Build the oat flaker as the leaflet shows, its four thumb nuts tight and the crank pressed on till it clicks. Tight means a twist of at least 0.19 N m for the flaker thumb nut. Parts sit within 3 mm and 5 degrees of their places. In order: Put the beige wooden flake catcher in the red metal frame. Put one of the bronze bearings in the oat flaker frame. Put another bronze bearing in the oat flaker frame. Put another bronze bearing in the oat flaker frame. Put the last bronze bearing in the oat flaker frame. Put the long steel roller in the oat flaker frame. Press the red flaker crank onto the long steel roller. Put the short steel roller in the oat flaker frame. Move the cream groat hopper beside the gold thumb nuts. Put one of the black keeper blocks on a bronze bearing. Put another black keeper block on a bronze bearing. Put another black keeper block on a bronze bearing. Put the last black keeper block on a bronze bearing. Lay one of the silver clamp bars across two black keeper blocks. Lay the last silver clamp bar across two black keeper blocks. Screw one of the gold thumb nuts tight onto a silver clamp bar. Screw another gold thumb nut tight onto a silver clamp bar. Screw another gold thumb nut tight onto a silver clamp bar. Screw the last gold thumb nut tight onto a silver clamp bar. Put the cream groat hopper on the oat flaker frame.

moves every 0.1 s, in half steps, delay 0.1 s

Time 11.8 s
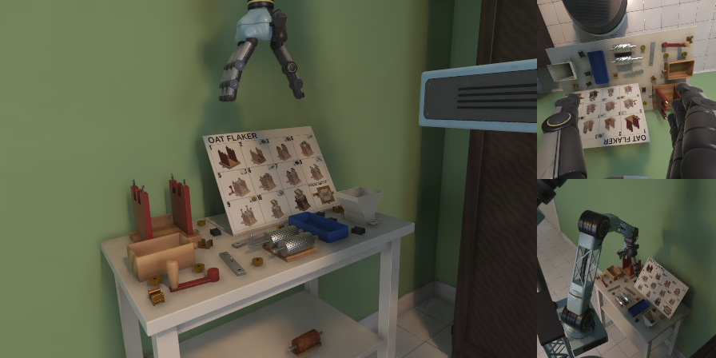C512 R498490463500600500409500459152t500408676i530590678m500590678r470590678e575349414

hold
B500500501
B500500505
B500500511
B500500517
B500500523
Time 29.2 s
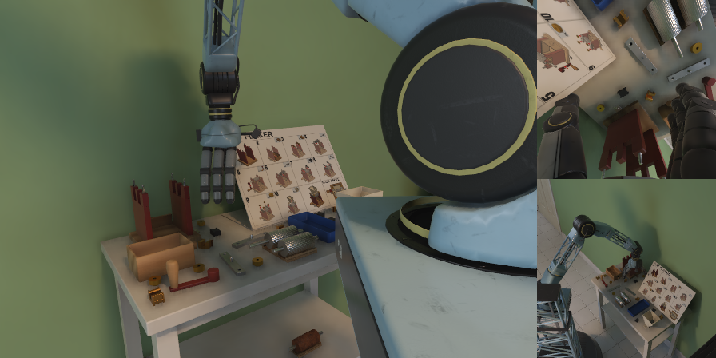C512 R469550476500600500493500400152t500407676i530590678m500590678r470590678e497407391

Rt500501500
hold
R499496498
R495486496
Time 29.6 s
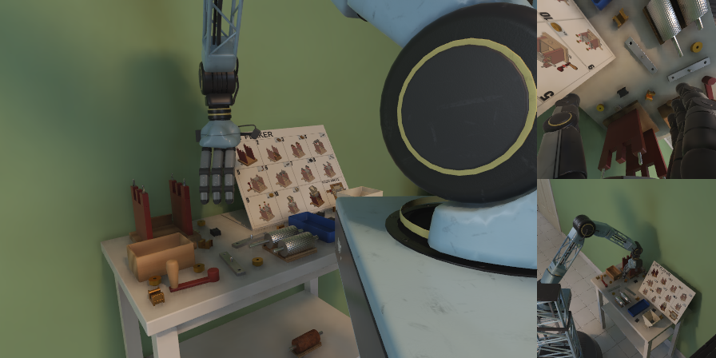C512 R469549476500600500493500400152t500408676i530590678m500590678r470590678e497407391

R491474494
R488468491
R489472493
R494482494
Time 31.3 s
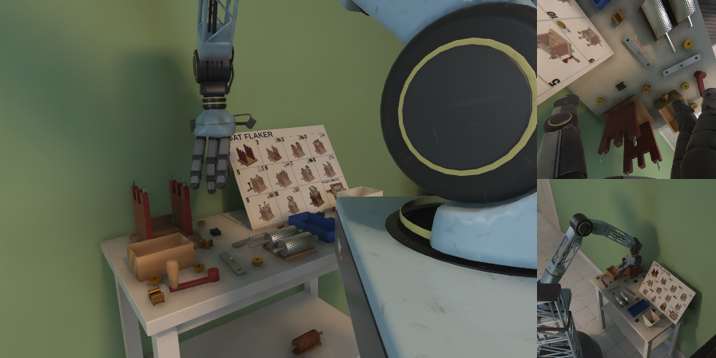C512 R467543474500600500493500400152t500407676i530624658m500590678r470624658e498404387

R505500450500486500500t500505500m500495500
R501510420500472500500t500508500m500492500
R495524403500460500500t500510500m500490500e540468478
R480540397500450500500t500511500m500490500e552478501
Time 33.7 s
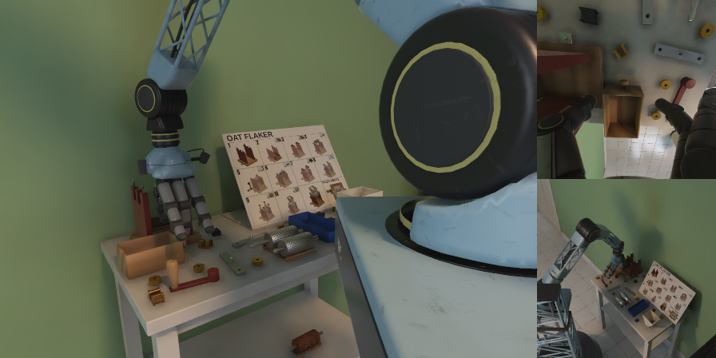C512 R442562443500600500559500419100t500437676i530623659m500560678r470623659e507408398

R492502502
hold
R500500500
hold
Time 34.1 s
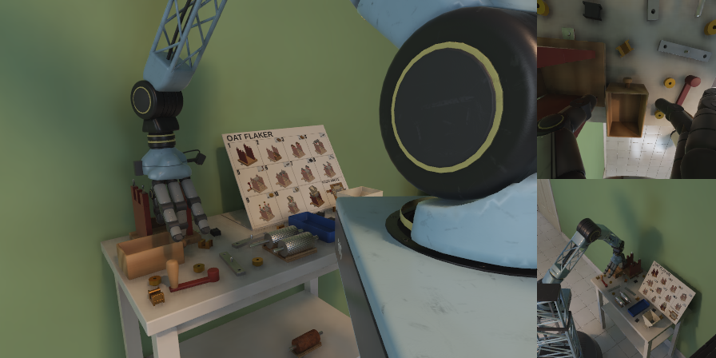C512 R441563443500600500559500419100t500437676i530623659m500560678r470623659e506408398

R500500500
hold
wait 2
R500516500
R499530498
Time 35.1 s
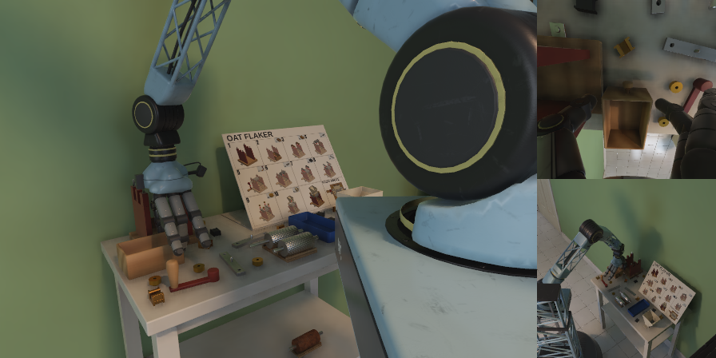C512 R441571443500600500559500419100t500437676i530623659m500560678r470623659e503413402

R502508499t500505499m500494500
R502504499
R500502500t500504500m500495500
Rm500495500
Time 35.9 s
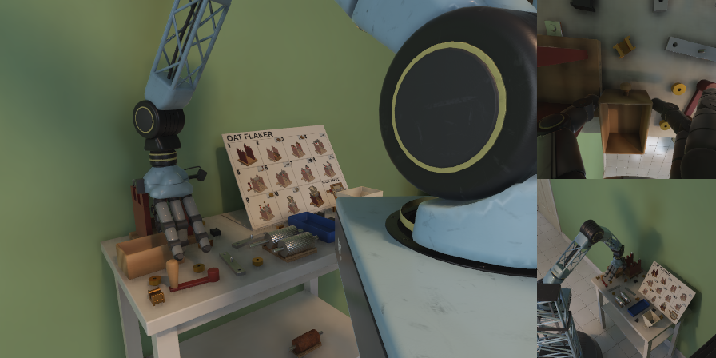C512 R441572443500600500559500419084t500443676i530622659m500551678r470622660e502414402

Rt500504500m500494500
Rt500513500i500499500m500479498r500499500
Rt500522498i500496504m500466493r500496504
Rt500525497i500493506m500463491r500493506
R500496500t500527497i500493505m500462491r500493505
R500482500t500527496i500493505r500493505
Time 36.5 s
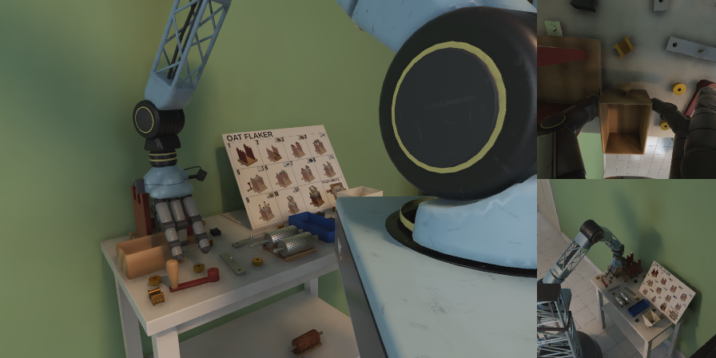C512 R441572443500600500559500419080t500445676i530615665m500549678r470615665e502414402

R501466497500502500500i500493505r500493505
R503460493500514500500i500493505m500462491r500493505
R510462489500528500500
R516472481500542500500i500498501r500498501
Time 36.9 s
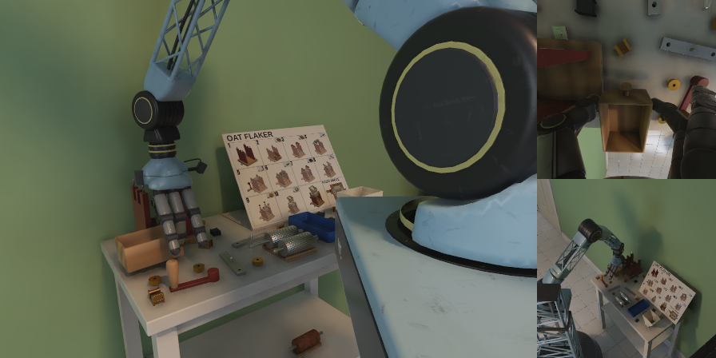C512 R442565442500600501550500413080t500445676i530607671m500549678r470607671e504408398

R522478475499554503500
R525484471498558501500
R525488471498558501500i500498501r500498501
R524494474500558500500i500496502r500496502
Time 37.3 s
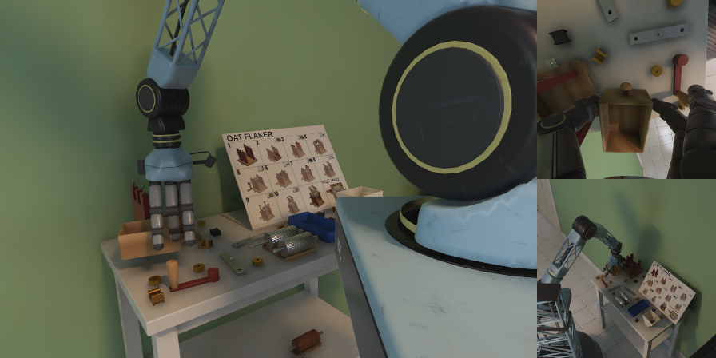C512 R446561437499600501515501401080t500445676i530607671m500549678r470606671e504402389

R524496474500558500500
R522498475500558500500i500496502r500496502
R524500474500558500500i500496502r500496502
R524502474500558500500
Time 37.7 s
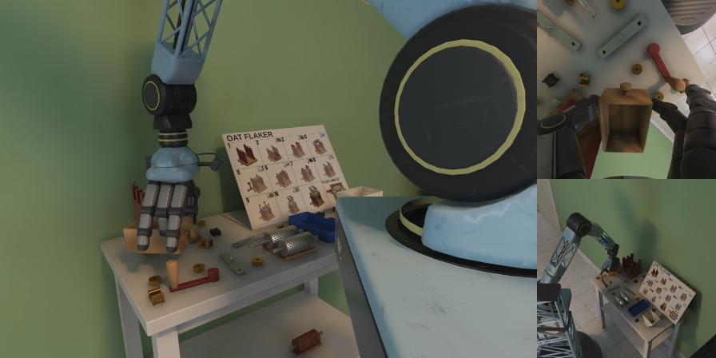C512 R452561431499600501470501405080t500445676i530602673m500549678r470602673e502398382

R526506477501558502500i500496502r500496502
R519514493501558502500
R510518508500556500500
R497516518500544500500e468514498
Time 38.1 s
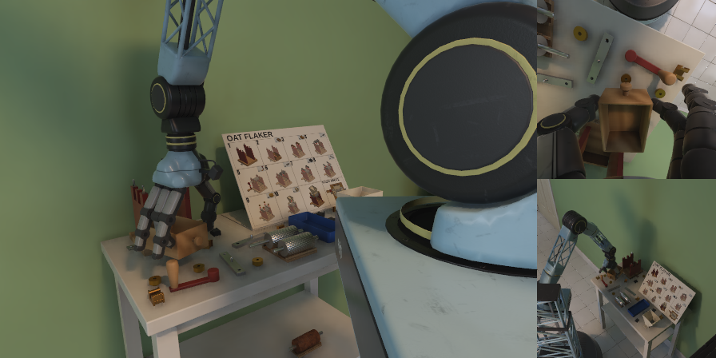C512 R456564429499600502427501431080t500445676i530598675m500549678r470598675e498398378

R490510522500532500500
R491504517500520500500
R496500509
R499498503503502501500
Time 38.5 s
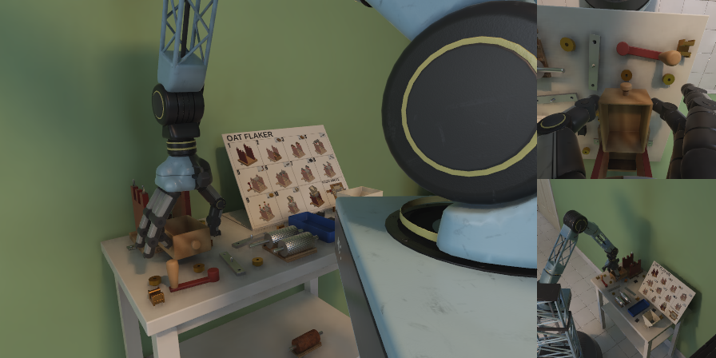C512 R455565432500600502417501445080t500445676i530598675m500549678r470598675e495400379

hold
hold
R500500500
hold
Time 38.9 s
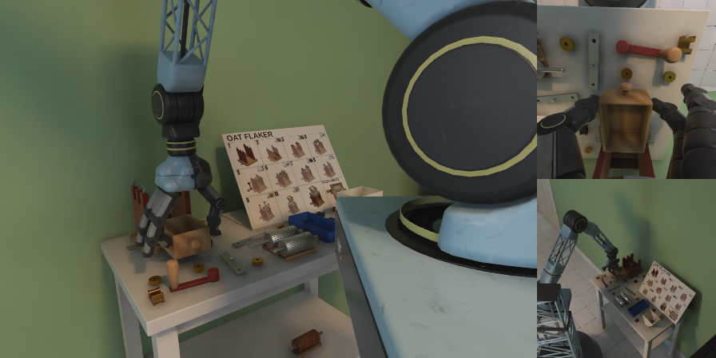C512 R455565432499600503417501445080t500445676i530598675m500549678r470598675e494400378

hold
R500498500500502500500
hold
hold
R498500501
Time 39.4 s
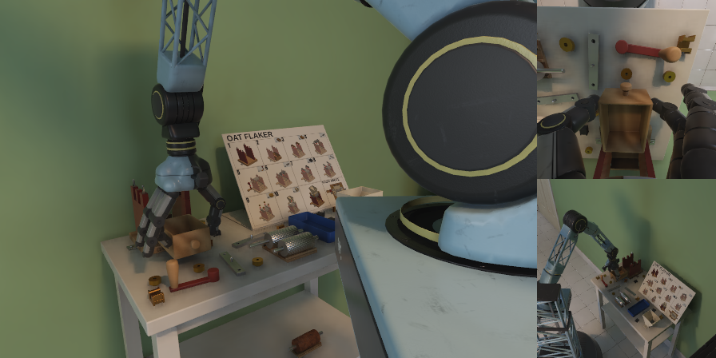C512 R455565432500600503416501446080t500445676i530598675m500549678r470598675e494400378

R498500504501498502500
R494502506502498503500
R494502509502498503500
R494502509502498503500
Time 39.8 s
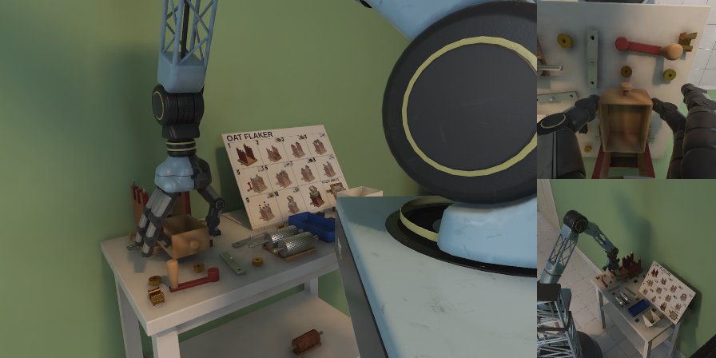C512 R454565433498600504417501445080t500445676i530598675m500549678r470598675e494400379

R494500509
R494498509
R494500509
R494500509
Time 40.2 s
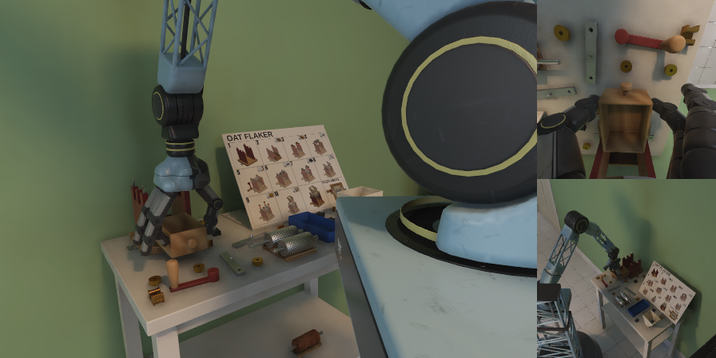C512 R452566436497600504417500444080t500445676i530598675m500549678r470598675e494401380

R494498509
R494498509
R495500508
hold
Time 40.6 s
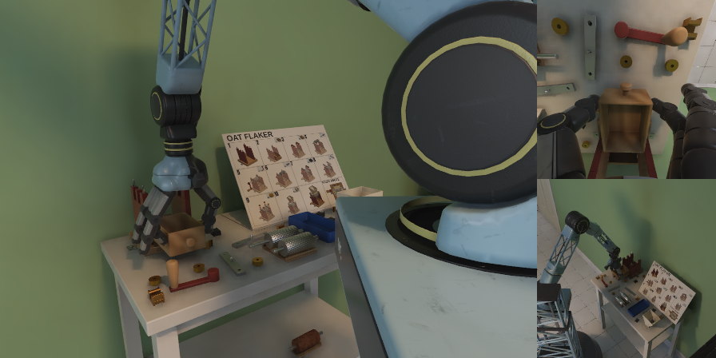C512 R451566437497600505417500444080t500445676i530598675m500549678r470598675e494402381

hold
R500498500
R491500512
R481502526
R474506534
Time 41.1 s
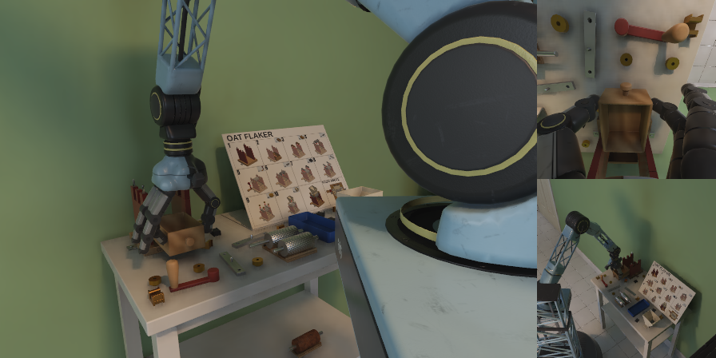C512 R449566440497600505417500444080t500445676i530598675m500549678r470598675e493403383

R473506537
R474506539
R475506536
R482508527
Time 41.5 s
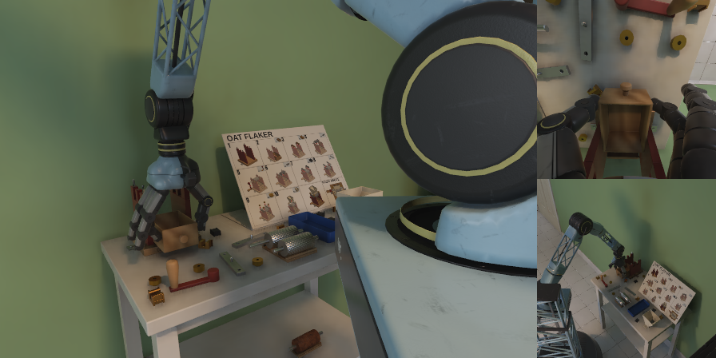C512 R443568448497600504417500444080t500445676i530598675m500549678r470598675e489408387

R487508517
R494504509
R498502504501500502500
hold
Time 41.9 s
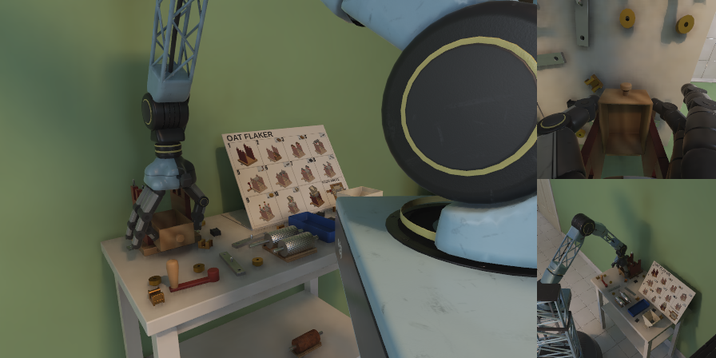C512 R441568451497600505417500444080t500445676i530598675m500549678r470598675e488410389

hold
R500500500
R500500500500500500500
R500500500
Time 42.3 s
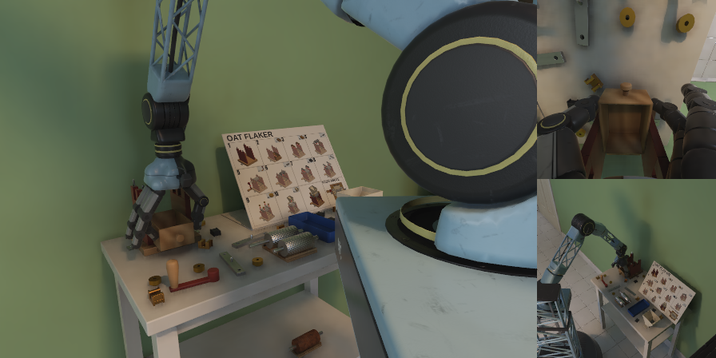C512 R441568451497600505417500444080t500445676i530598675m500549678r470598675e488410388

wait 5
Rt500518498i500499500m500472495r500499500
Rt500505500m500492500
Rt500499500i500501500m500500501r500501500
Ri500501500m500501500r500501500
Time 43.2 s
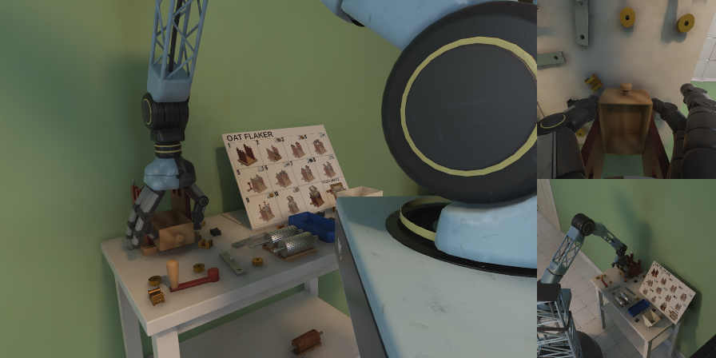C512 R441568451497600505417500444083t500444676i530598675m500551678r470598675e488410389

Rt500499500
Rm500500499
R502500496t500490501i500526482m500496500r500526482
R509502488t500499501i500522485m500485499r500522485
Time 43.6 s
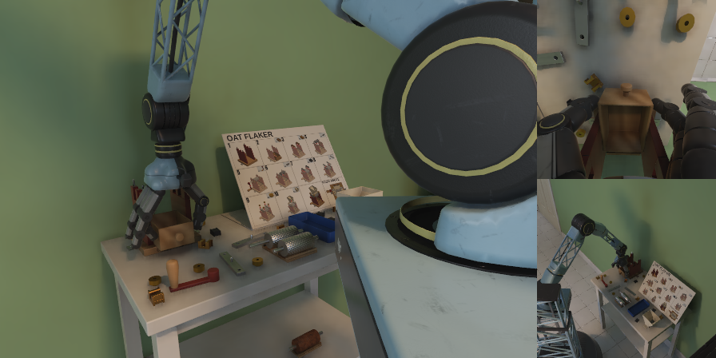C512 R441568451497600505417500444086t500442676i530602673m500551678r470602673e488410389

R516502476t500509500i500511492m500478497r500511492
R528502462t500515500i500493505m500471494r500493505
R531500451t500513500i500492505m500479496r500492505
R513504443504500502500t500511499i500492505m500483497r500492505
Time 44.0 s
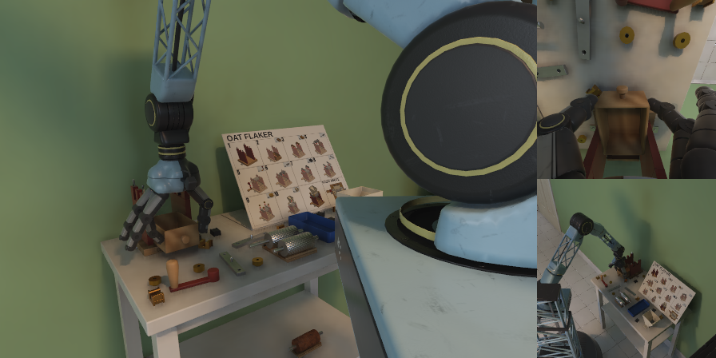C512 R446569443497600505417500444082t500438677i530611667m500543677r470611668e490406385

R486506446506500506500t500507500i500492505m500490499r500492505
R466510451509500506500t500505500i500492505m500495500r500492505
R458508465509498506500t500503500i500492504m500499500r500492504
R457508468506498506500t500507501i500495503r500495503
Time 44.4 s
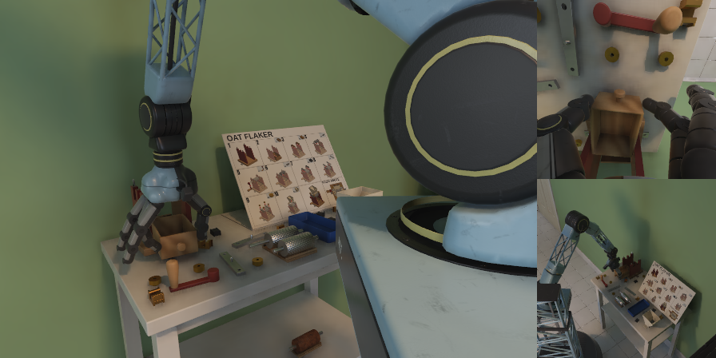C512 R443570435493599511417501445089t500426674i530602673m500538677r470601673e488404379

R460508473t500523502i500517489m500515501r500517489
R464506482502498503500t500529503m500516501
R463506492501498502500t500537504m500514501
R458504500t500542504i500512491r500512491
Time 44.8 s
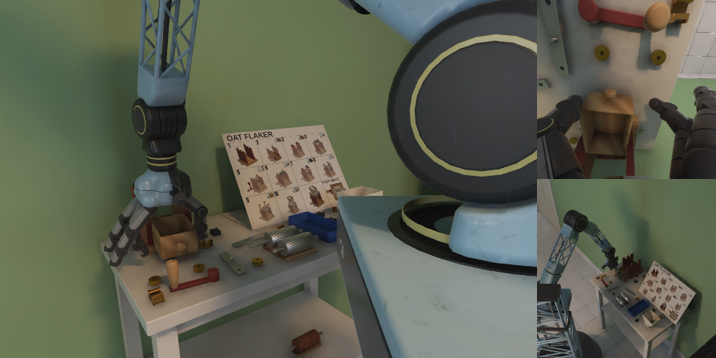C512 R441571434492599513416500446115t500416671i530618663m500555679r470617663e486404378

R453504507t500546503m500503500
R449504512t500551502
R445502517t500555501
R442502516t500556501
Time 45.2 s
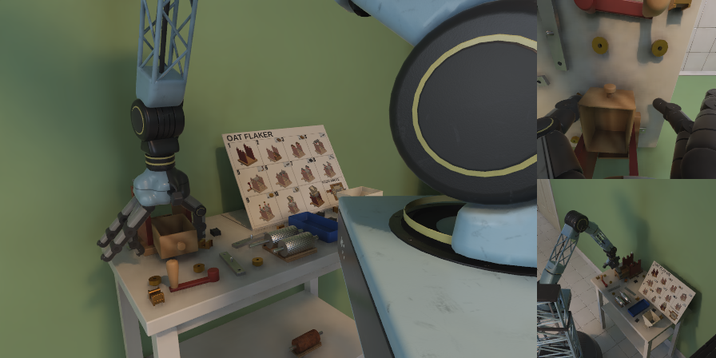C512 R439571438492599514414500448115t500418672i530625657m500557679r470625657e484406379

R441504515t500555501
R438504514t500553501
R436504513
R442504505t500552501
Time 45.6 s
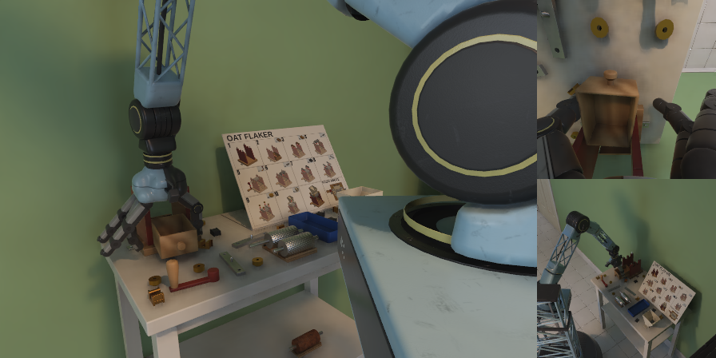C512 R436571443493599514414501449114t500419672i530625657m500557679r470625657e483408381

hold
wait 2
R448506492
R446506495
R443506499
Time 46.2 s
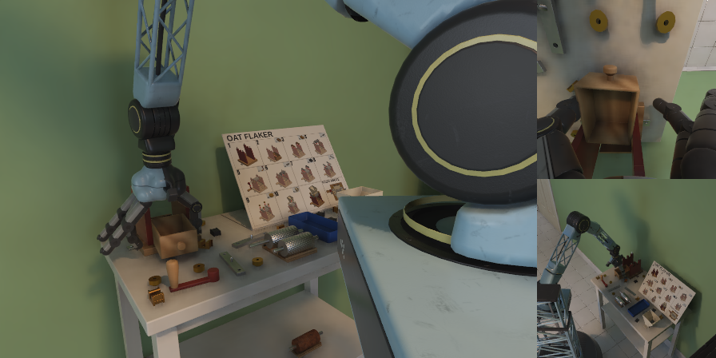C512 R436570444493599514414501450114t500419672i530625657m500557679r470625657e483409381

R443506499
R444506496
R495504499500500500500 B500500500
hold
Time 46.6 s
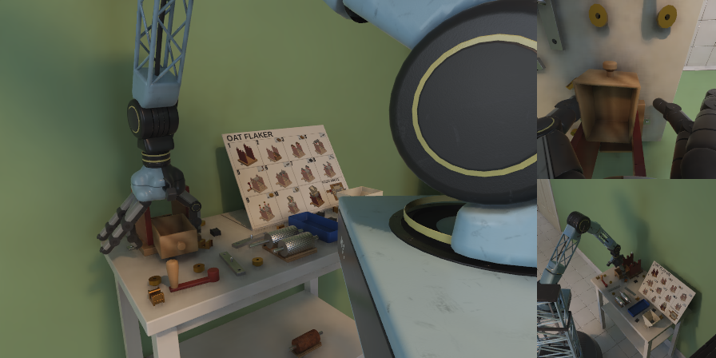C512 R437570446493599515412501452108t500426674i530625657m500557679r470625657e483409381

R487506489t500545499
hold
hold
Rt500539498
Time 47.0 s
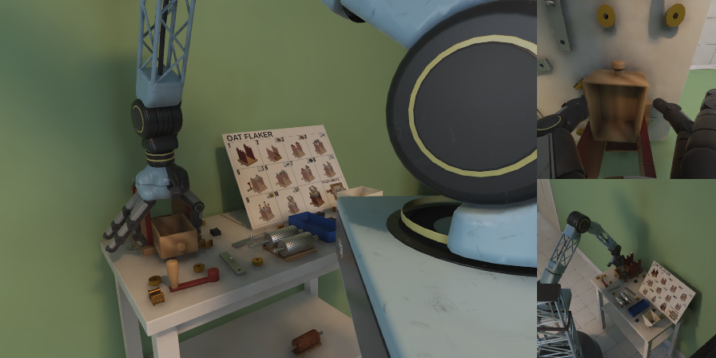C512 R438570447494599515413502451101t500432675i530625657m500557679r470625657e483409381

Rt500536499m500504499
R478504487499496503500t500533500m500506499
R484504493500492504500
R492504498499490505500t500533500m500503500
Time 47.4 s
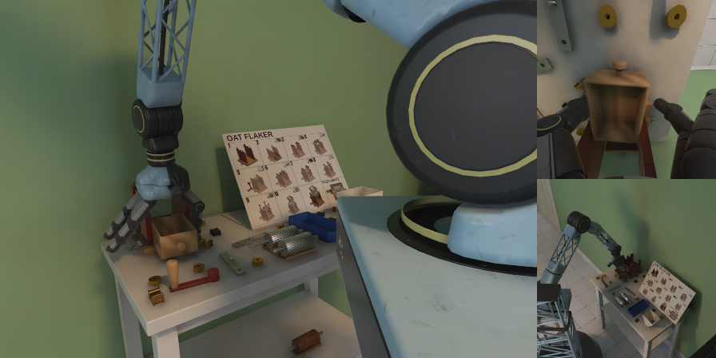C512 R438570447494599515414502450104t500433676i530625657m500561678r470625657e484408382

R497504502499490505500
R492506502
hold
R490506487504496507500t500523498
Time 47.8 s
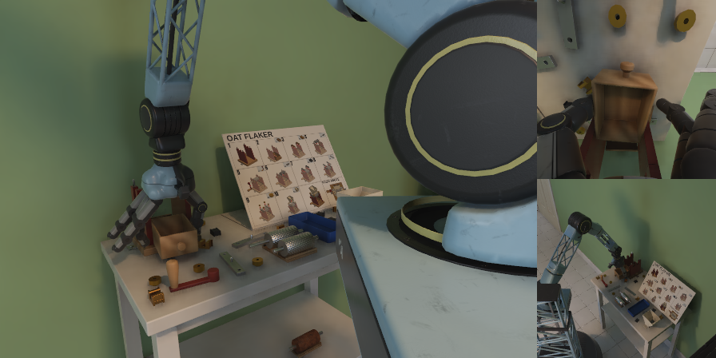C512 R440570448492598515415501447098t500442677i530625657m500563678r470625657e487408384

R499508475512494512500t500522498
R506508464515492514500t500520498
R509508457517494516500t500518498
R512508458518496515500t500517499
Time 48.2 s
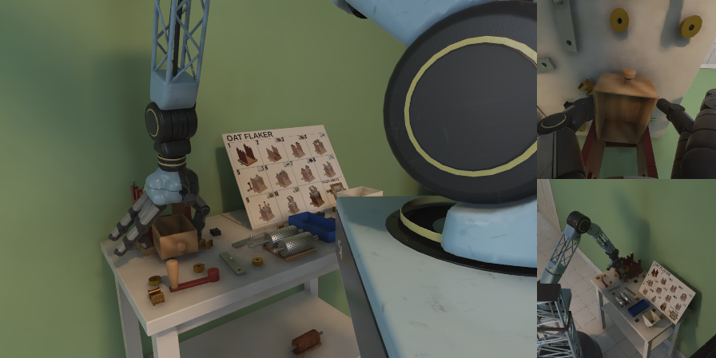C512 R443571444484596524417501444097t500442677i530625657m500563678r470625657e489404380

R515506458517496513500t500516499
R508504467512498509500t500513499
R500502481t500512499
R494502490501500502500t500511499
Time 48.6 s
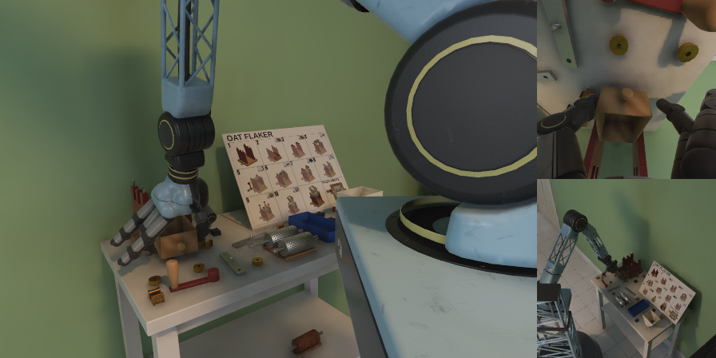C512 R446572438476591534418500442096t500443677i530625657m500563678r470625657e488403377

Rt500509499
Rt500508500
R493500497500504500500t500507500
R493500500500510500500t500507500
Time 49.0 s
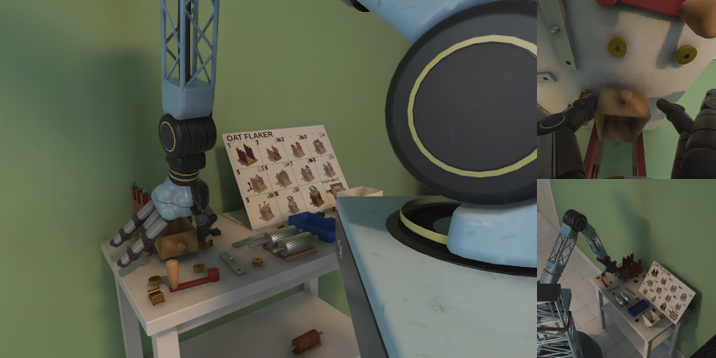C512 R446572438476591535418500443098t500441676i530625657m500563678r470625657e487403376

R491502501500514500500t500505500
R490502503499516498500t500504500
R492500502499512498500t500503500
Rt500502500
